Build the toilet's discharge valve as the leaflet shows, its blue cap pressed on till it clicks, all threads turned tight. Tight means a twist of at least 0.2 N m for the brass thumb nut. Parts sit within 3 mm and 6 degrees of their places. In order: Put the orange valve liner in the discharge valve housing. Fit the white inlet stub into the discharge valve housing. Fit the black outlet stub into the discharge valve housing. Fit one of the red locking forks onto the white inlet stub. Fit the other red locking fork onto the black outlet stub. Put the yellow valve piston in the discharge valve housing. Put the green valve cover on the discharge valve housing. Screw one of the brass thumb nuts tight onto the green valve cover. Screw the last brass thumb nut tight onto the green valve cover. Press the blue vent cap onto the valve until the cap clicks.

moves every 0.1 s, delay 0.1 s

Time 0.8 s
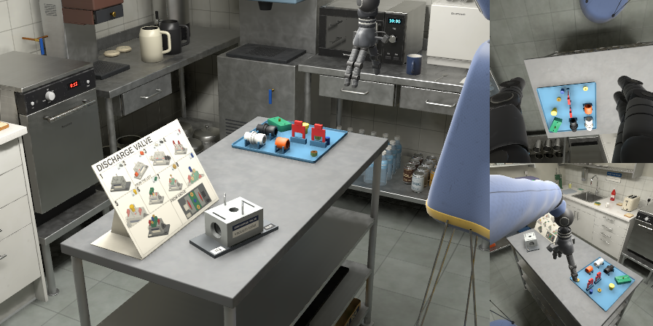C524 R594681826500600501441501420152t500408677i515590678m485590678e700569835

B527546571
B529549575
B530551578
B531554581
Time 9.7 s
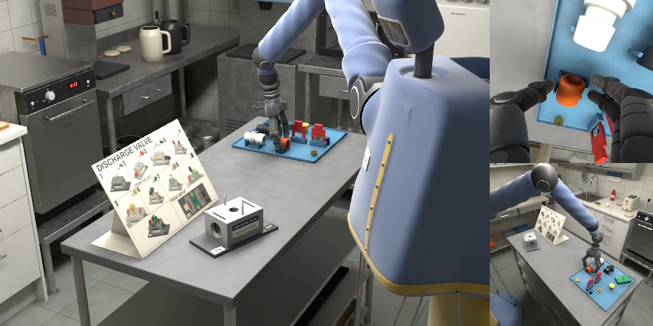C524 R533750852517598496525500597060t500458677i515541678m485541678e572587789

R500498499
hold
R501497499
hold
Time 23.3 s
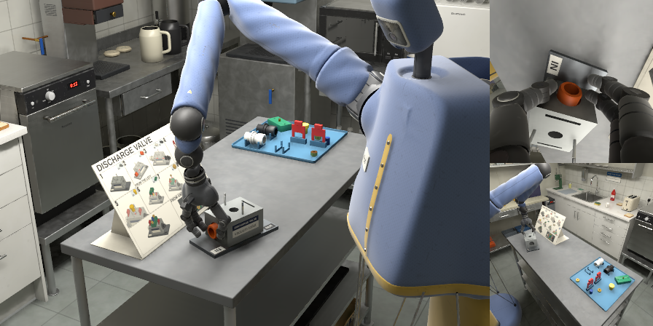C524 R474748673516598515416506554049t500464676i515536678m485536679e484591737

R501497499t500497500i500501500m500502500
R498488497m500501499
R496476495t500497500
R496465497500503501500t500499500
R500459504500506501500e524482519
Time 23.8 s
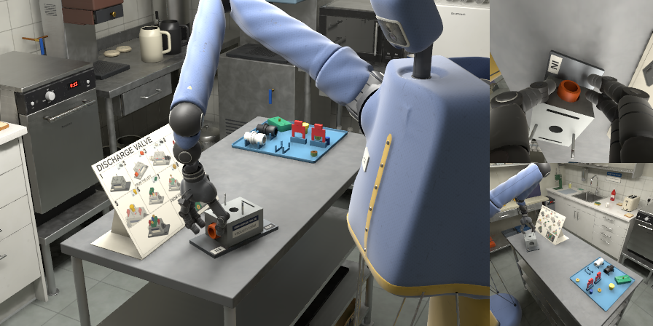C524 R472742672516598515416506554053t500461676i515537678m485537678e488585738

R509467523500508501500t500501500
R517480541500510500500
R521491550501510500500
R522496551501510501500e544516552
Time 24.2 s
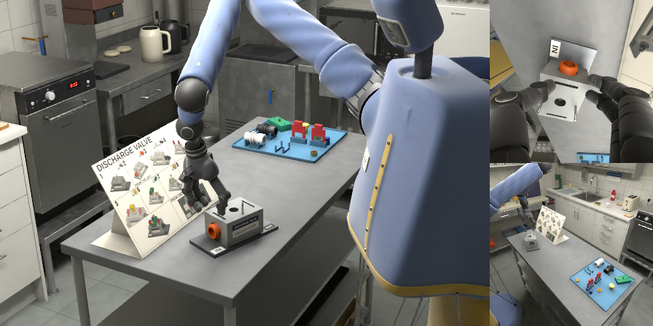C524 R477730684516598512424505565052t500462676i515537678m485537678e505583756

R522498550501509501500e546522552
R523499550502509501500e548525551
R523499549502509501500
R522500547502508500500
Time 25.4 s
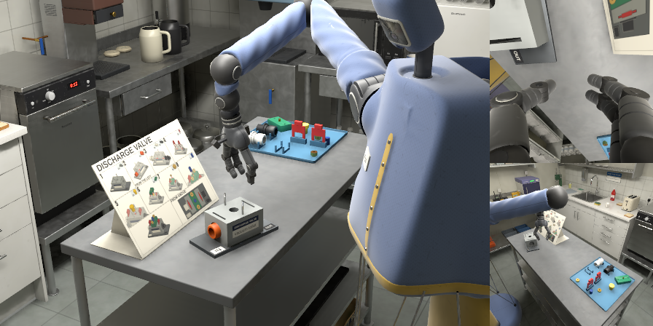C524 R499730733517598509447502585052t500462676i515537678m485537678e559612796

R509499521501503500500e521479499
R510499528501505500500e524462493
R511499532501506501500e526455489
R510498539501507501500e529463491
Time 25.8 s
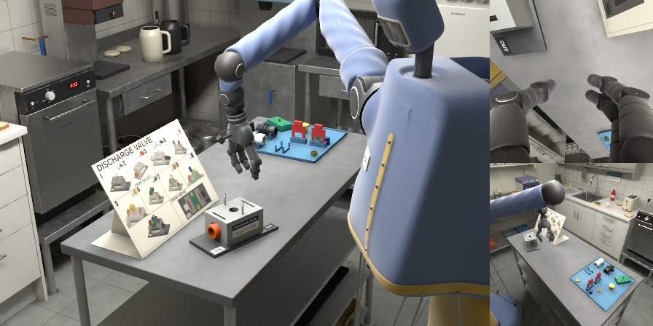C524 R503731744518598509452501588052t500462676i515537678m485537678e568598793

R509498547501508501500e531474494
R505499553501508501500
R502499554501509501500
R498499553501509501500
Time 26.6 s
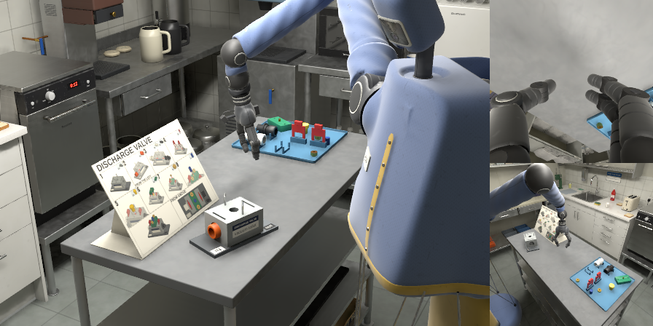C524 R505731788518598506475499597052t500462676i515537678m485537678e579582787

R493498549501508501500e474477483
R493499551501509501500e475488488
R493500554502509501500e476497493
R493500554502508501500e477504498
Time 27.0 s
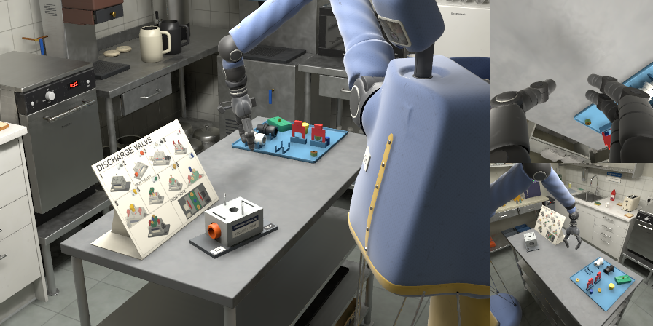C524 R502731810518598505488498599052t500462676i515537678m485537678e569575782

R493499554502508501500e478510502
R493499553502509502500e479515504
R495501553502510501500e480520507
R498502554502509501500e479524508
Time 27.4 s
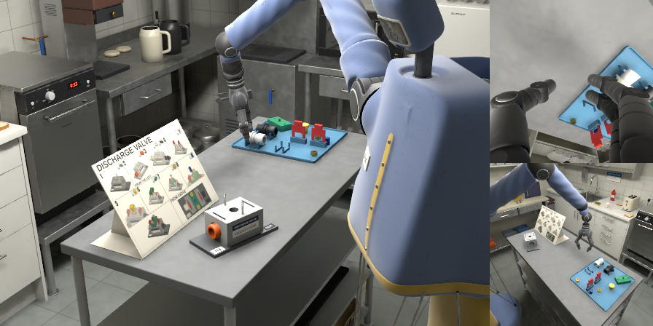C524 R499731835518598504501496600052t500462676i515537678m485537678e560579782

R501503554502508501500e478525508
R503505552502508501500e476525506
R506508550502508501500e469524503
R507511542502507500500e468523500
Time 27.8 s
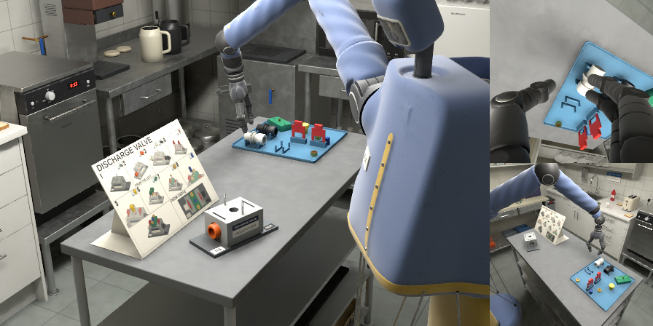C524 R500733858518598503514495599052t500462676i515537678m485537678e550586784

R506514526502504500500e474522501
R504515512e482519502
R503508502e490513502
R502501499501500501500e495510503
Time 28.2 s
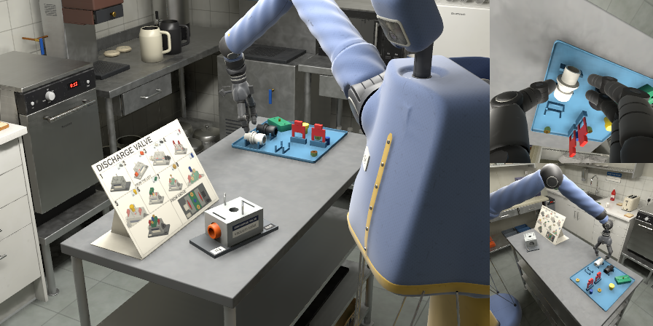C524 R502740869518598503519493598052t500462676i515537678m485537678e543591783

hold
hold
hold
hold
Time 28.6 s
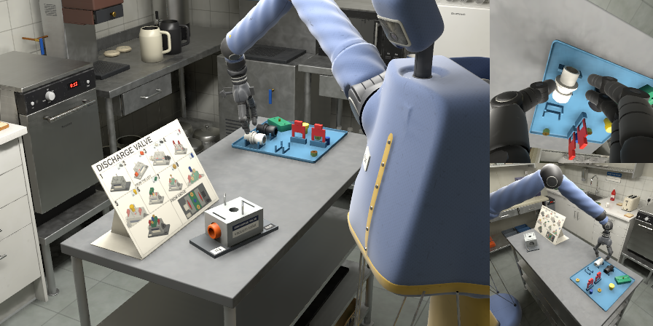C524 R502740869518598504519493598052t500462676i515537678m485537678e543591783

R500499498
hold
R501498498
hold
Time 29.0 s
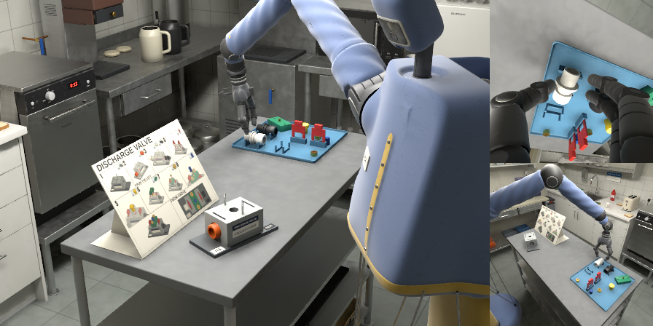C524 R502740868518598504519493598052t500462676i515537678m485537678e543591783

hold
R501504498e490511501
R501511497e485513500
R502514498e484515500
R502514499e485515500
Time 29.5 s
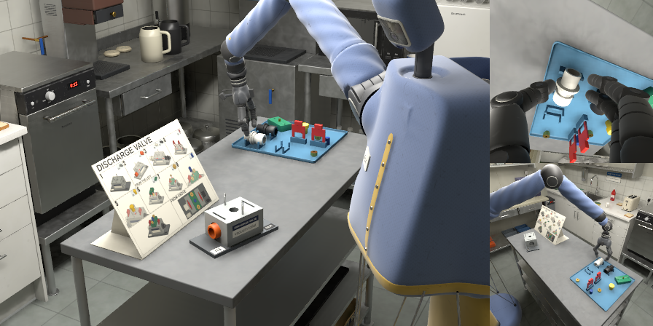C524 R502743868518598504519493598052t500462676i515537678m485537678e539592783

R502512499e487515501
R502509499e490514502
R502504499e495513504
Re496511504
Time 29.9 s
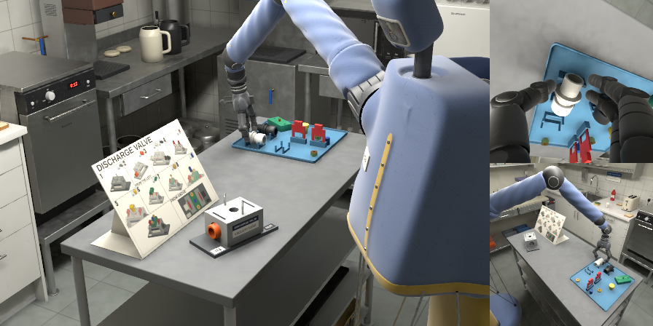C524 R502749868518598504519493598052t500462676i515537678m485537678e536594782

hold
hold
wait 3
R501497499
hold
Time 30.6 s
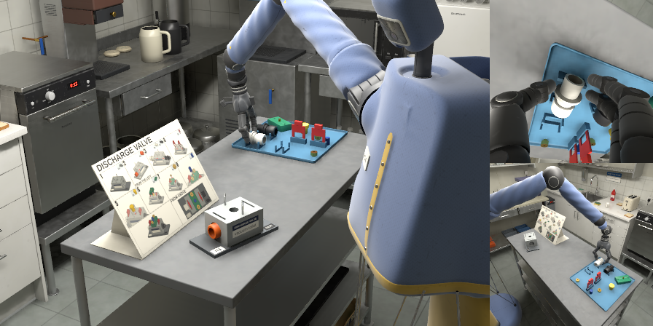C524 R502749868518598504519493598052t500462676i515537678m485537678e536594782

hold
hold
Rt500514500m500483501
hold
Rt500514500m500482500
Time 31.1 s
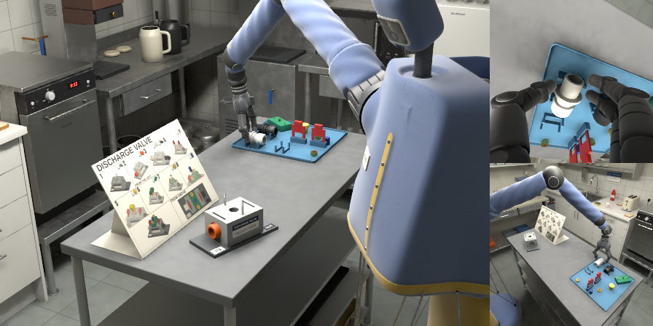C524 R502749868517598504519493598049t500464677i515537678m485535678e536594782

Rt500516499
Rt500517498m500486497
Rt500518496m500485496
Rt500517494
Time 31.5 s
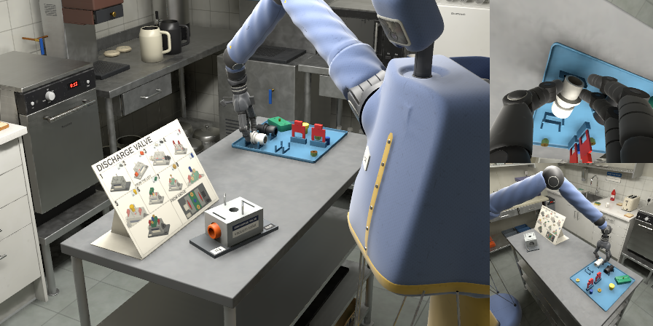C524 R502749868517598504519493598032t500476678i515537678m485525681e536594782

Rt500515493
Rt500514491
Rt500511490
Rt500509491
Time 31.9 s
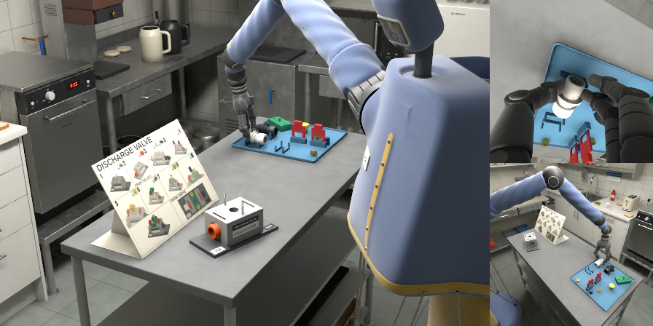C524 R502749868518598504518493598031t500478676i515537678m485527681e536594782

hold
R502496499
R502487499
R501476496
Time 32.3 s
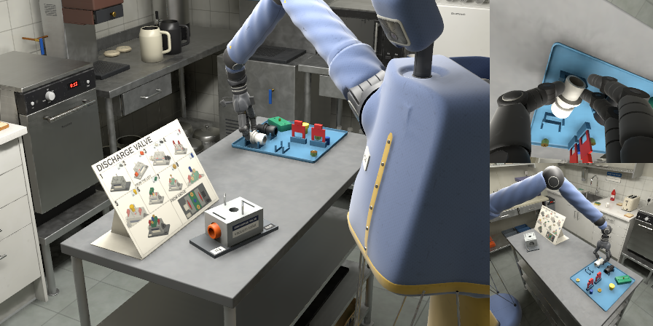C524 R502748868517598504519493598031t500478671i515537678m485526681e536592782

R498470484500498500500
R496470471500495500500
R494471460499493501500
R493472453499492501500
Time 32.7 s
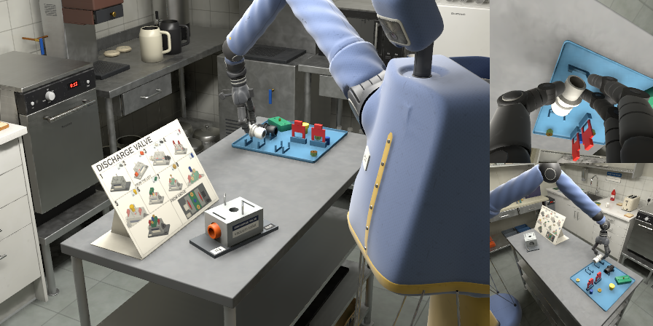C524 R500737860517598505514493599031t500478671i515537678m485526681e538578774

R493472451499492500500
R493473451499491500500
R492474450498491500500e502474479
R492473450498492501500
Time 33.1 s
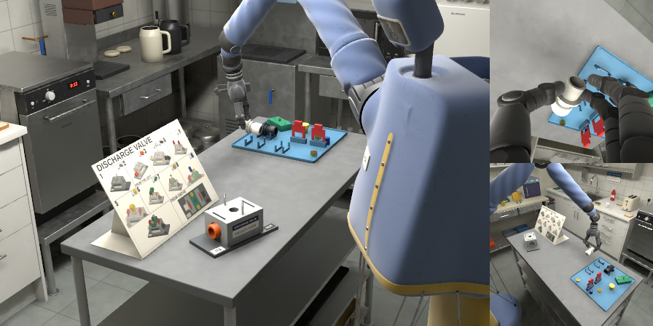C524 R496726839515599506501493600031t500478671i515537678m485526681e539562763

R492473450498492501500
R493474450499491500500
R493478449499491500500
R491481447498491500500e503483481
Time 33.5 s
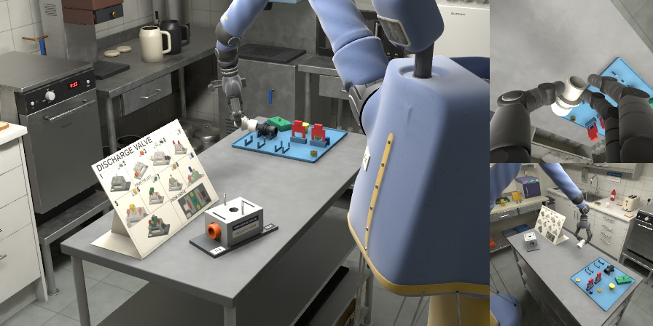C524 R492716818513599507488494599031t500478671i515537678m485526681e541549750

R491485447498491500500e516490496
R492488446498491501500e527499513
R493493446498492501500e530508526
R492497445499492500500e524514529
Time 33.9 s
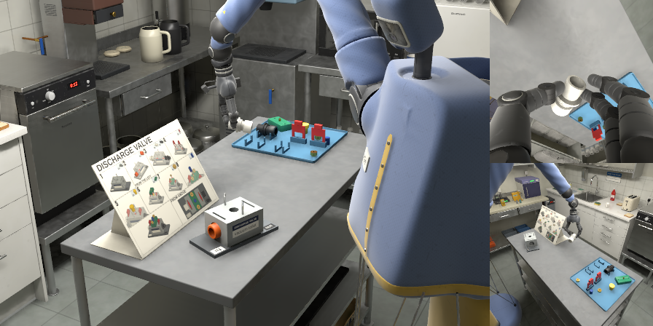C524 R487710796511599507475495597031t500478671i515537678m485526681e553545752

R491500445499491500500e514519527
R490501445499491500500e504517520
R491502445498492500500e495512511
R492503444498492500500e494517515
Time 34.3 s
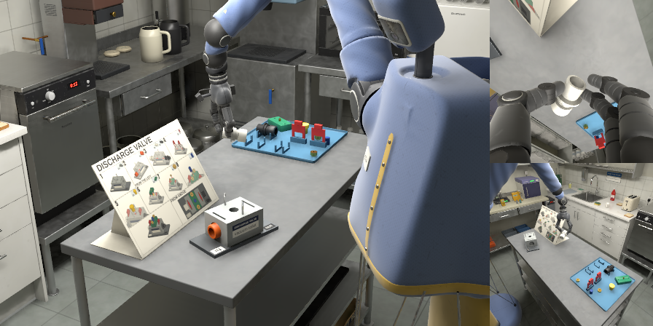C524 R482711772510599508463496593031t500478671i515537678m485526681e557550759

R493502446499491500500e490516512
R493503446499491500500e482509502
R492503445498492500500e477505496
R491502444498492500500e480516507
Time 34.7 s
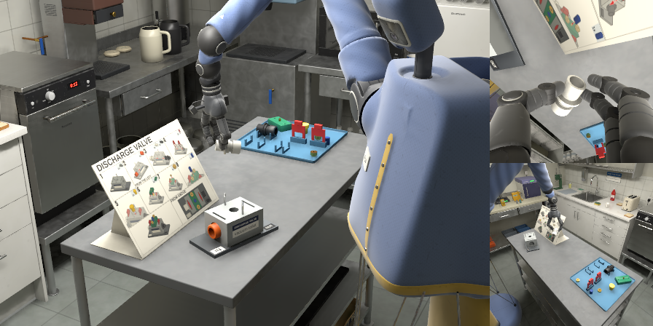C524 R477713749508599508451497587031t500478671i515537678m485526681e550554760

R491502446498491501500e479517507
R493503446498491501500e473509496
R493503446498492500500e470511495
R492502445499492500500e469517499
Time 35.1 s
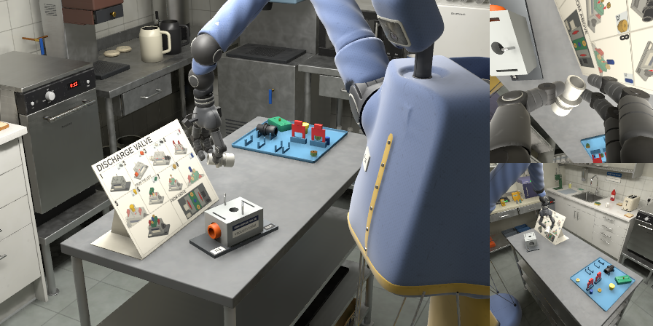C524 R472715726507599507440498580031t500478671i515537678m485526681e539558758

R491503445498491500500e468515494
R492503445498491500500e466517494
R492503445498492500500e465516491
R492502446498492500500e464519491
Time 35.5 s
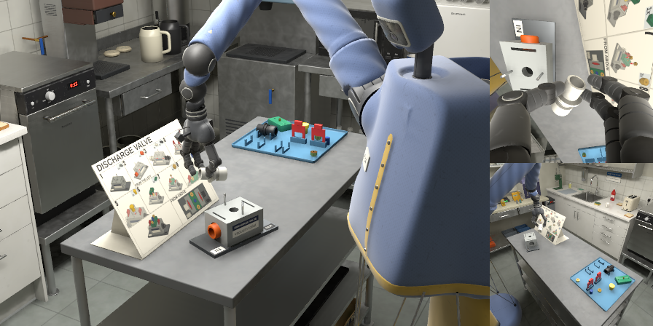C524 R467717702506600507430499572031t500478671i515537678m485526681e524563754

R492502445498491500500e463523491
R492503446498491501500e463521486
R491506447498491501500e463511474
R492510448498490500500e462514473
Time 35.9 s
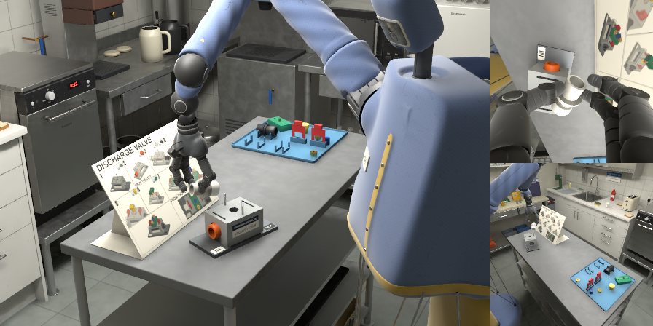C524 R463719679505600506421500562031t500478671i515537678m485526681e507569745

R494518456498490500500e463526480
R496526466498491500500e466527483
R499535479498493500500e471525486
R502542491498494500500e475527491
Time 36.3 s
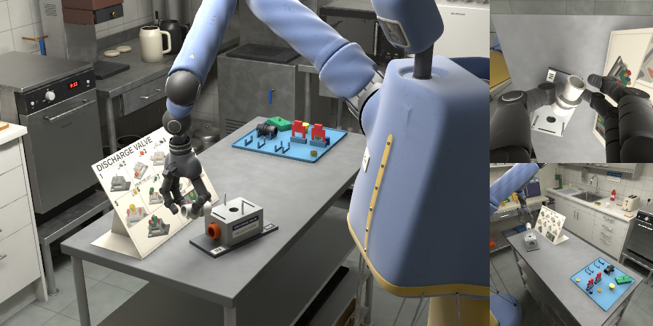C524 R459727663505600506414501551031t500478671i515537678m485526681e494575737

R504540499499495500500e480528498
R505530502e487522502
R504517503
R503505501
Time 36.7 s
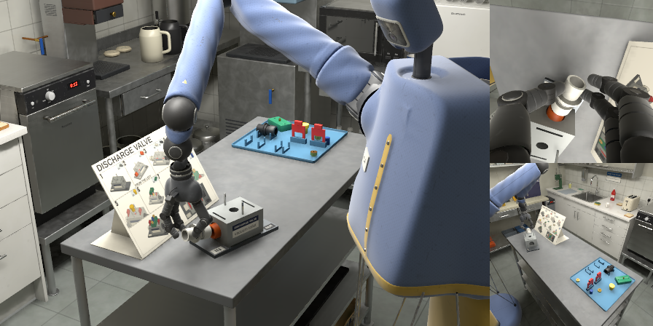C524 R460744661505600505411502546031t500478671i515537678m485526681e485586734

hold
R501498499500500501500
hold
hold
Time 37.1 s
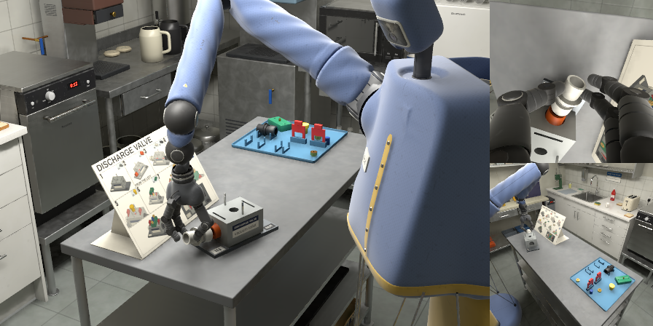C524 R460745661504600504411502546031t500478671i515537678m485526681e485586734

R501500499501500498500
R502501499504500496500
R502503498507499493500e483505477
R501504497509499491500e478512473
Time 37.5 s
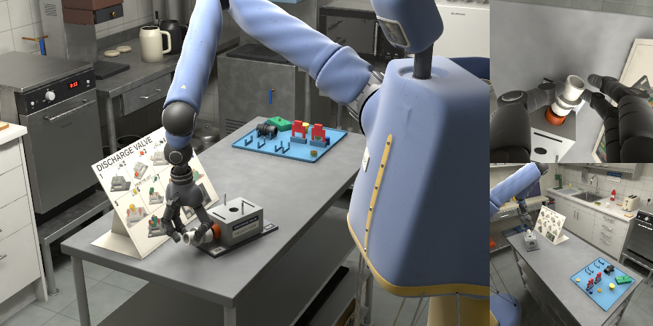C524 R461746661508599508411504545031t500478671i515537678m485526681e481587728

R504504500509500491500e481514478
R507502503506500494500e489511488
R511500508503500497500e497512506
R515498512e503512517
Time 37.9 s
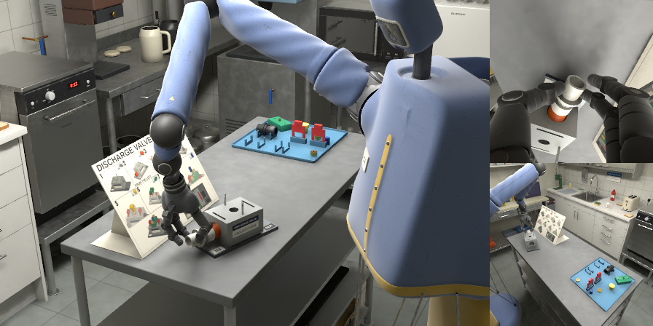C524 R463748662519597518412509546031t500478671i515537678m485526681e476591724

R516499514e506508519
R516499513e507504516
R515498512
R514498511
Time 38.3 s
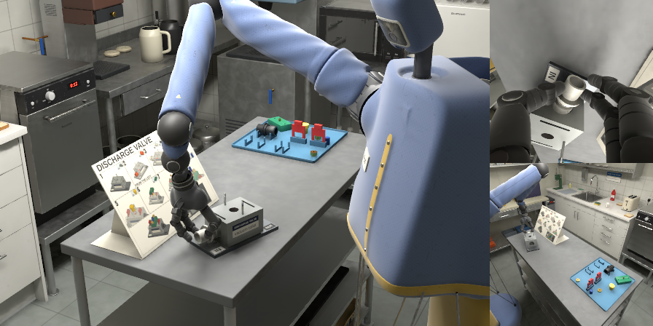C524 R469748668520596518412510546031t500478671i515537678m485526681e480593731

R512498509
R509498507501500499500
R506498504
hold
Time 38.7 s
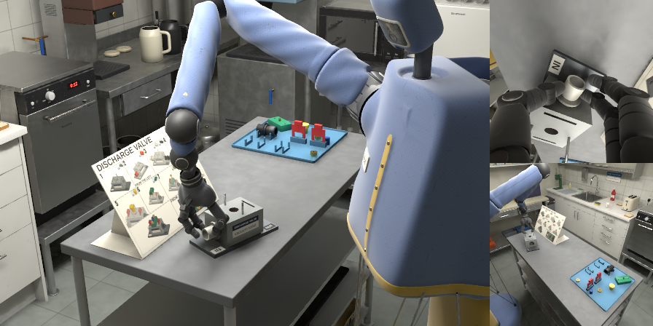C524 R473748672520596518412510546031t500478671i515537678m485526681e482592734

R502499500
hold
Rt500497505m500484495
Rt500499503m500492498
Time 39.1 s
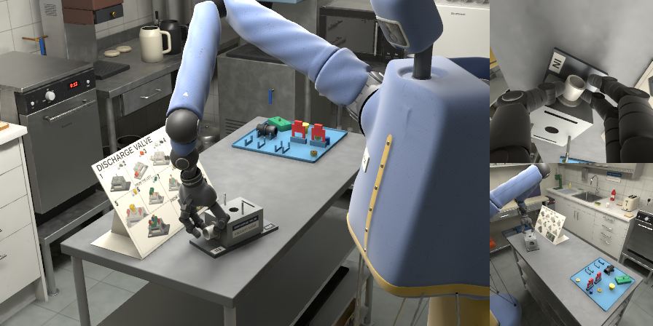C524 R474748672520596518412510546031t500479671i515537678m485526681e482592734

R502499500500500500500t500500499m500501500
Rt500500497i500502500m500502500
Rt500498498i500504500m500503500
Ri500502500m500502500
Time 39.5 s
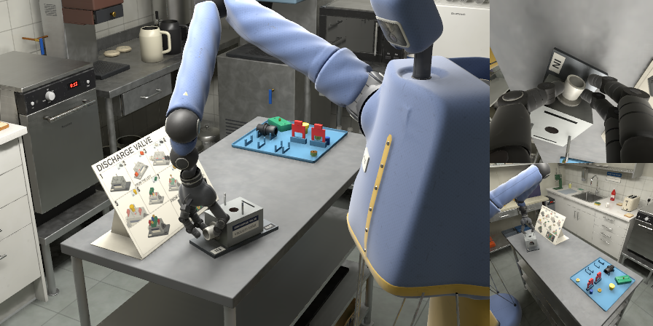C524 R473748672520596518412510546033t500477672i515538678m485528681e482592734

Ri500498500
R502499499i500495500
Ri500494500
Rt500497501
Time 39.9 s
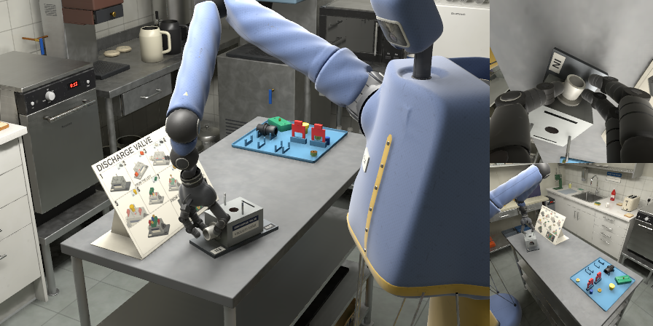C524 R473748672520596518412510546034t500476671i515536678m485530681e482592734

hold
R499493498
R495485495
R494475493t500498501m500501499e506489501
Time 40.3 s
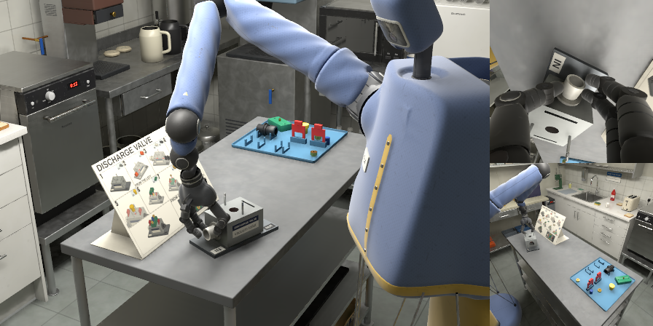C524 R473746672520596518412510546035t500474672i515533678m485530681e482590734

R495468494t500497502m500506498
R498468496t500495503m500505497
R500474498t500495503m500503498
R501484499t500496503m500500499
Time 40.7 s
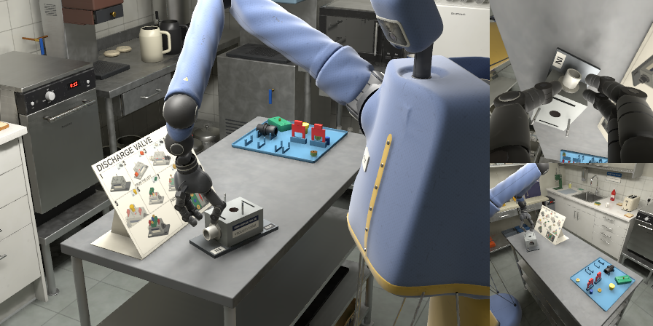C524 R471734670520596518412510546041t500470674i515533678m485534679e487583734

R500492499t500497502
Rt500498501
hold
hold
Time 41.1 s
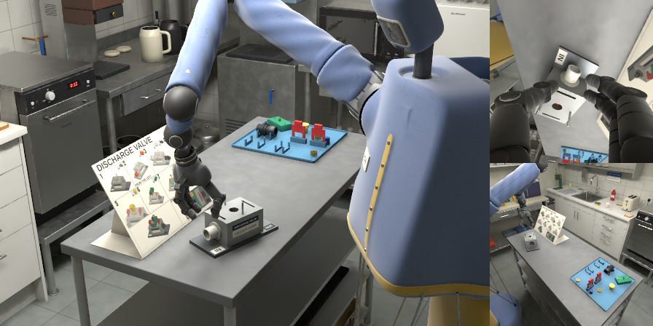C524 R470731670520596518412510546044t500467677i515533678m485533679e488582734

R502499499
hold
R503500499
hold
hold
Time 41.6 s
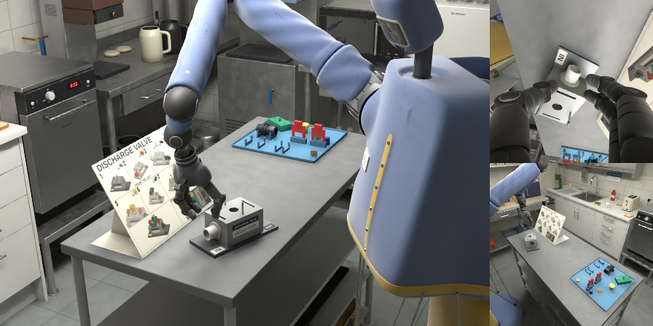C524 R471732670520596518412510546044t500466677i515533678m485533679e488582734

hold
R501496499
R501489499e500495505
R501481499e500486505
R501474499e501479503
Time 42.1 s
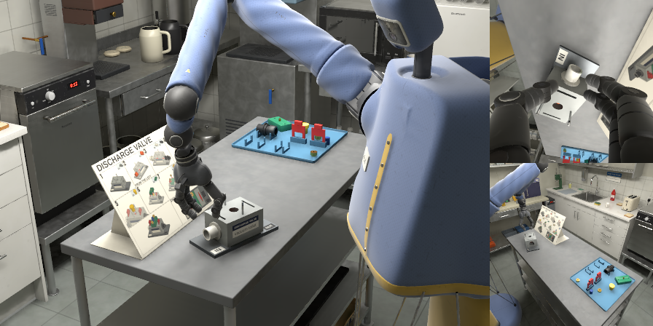C524 R471729670520596518412510546044t500466677i515533678m485533679e488579735

R502473499e502478502
R502475499e501479502
R501478499e500481502
R501480499e499483502
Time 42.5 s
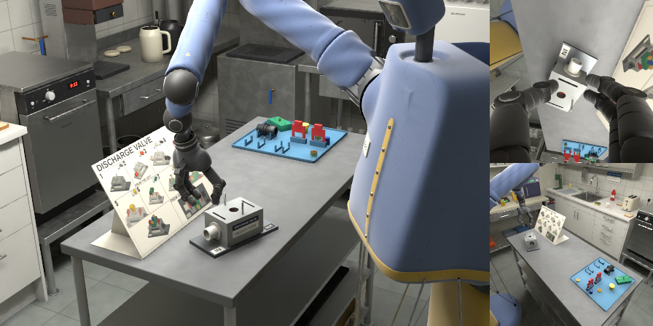C524 R471718670520596518412510546044t500466677i515533678m485533679e489569735

R501483499e498485502
R501490499e496491501
Re497498501
hold
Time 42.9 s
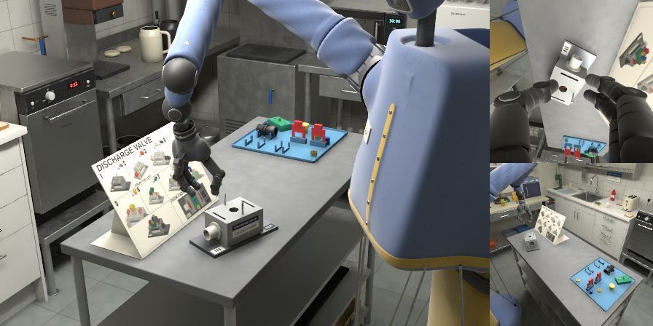C524 R471713670520596518412510546044t500466677i515533678m485533679e488564735

hold
hold
hold
B495498500
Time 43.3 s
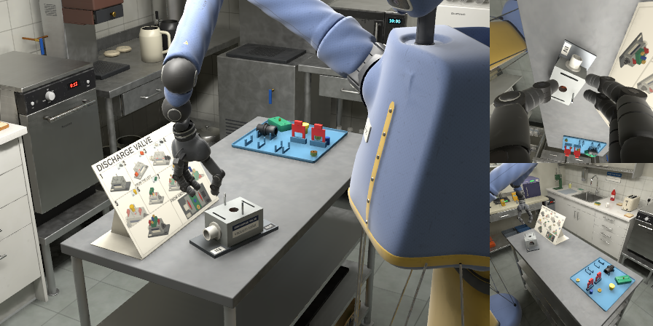C524 R471713670520596518412510546044t500466677i515533678m485533679e488564735

B484493501
B471486501
B460481501
B451477501
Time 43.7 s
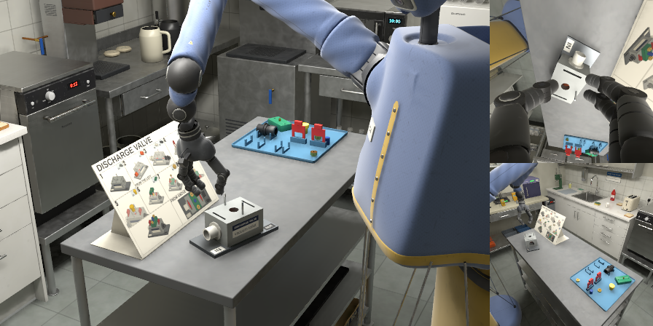C524 R478713674521596519412510546044t500466677i515533678m485533679e499564742

B448475501
B449476500
B455479500
B464483500
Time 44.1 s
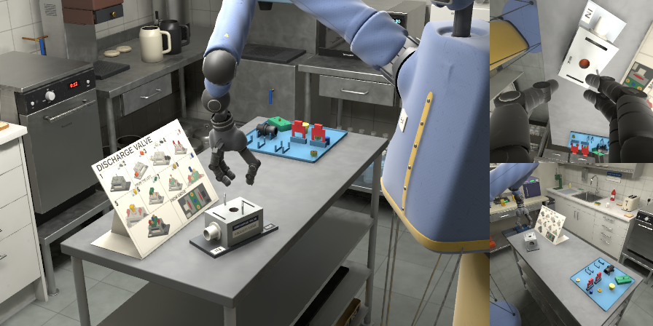C524 R500712688520596518411510545044t500466677i515533678m485533679e517564754

B477489500
B490495500
hold
R500499498
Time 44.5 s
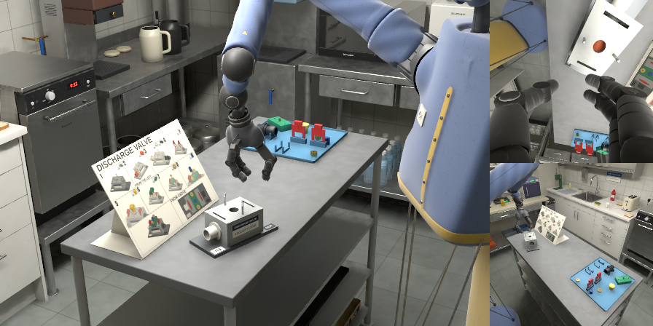C524 R506713693520596518411510545044t500466677i515533678m485533679e522564757

hold
hold
hold
hold
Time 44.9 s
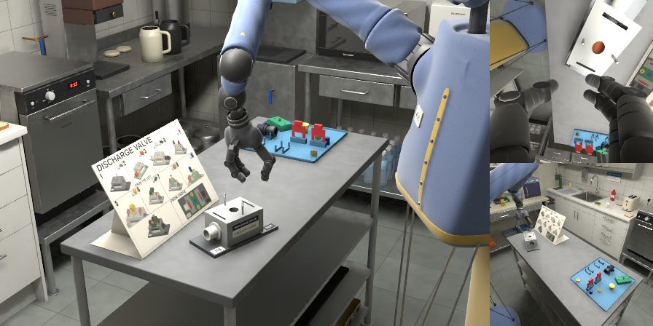C524 R506713692520596518411510545044t500466677i515533678m485533679e523564758

hold
R500499500t500499500
R501498509t500496500i500503500m500503500
R502498520500501500500
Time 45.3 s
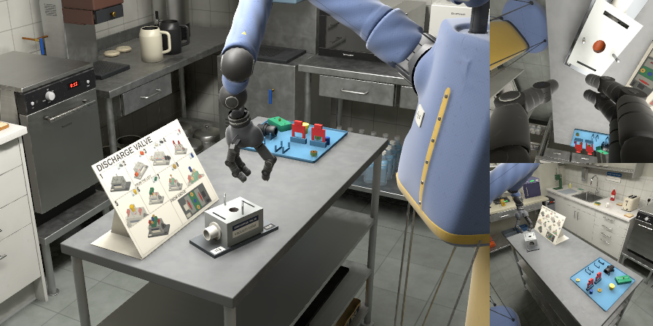C524 R506713693520596518411510545045t500466677i515533678m485533679e524564759

R503500536500506501500i500503500
R502503547500511502500e528515549
R502505554500513502500e533520553
R501505555500512502500e535519549
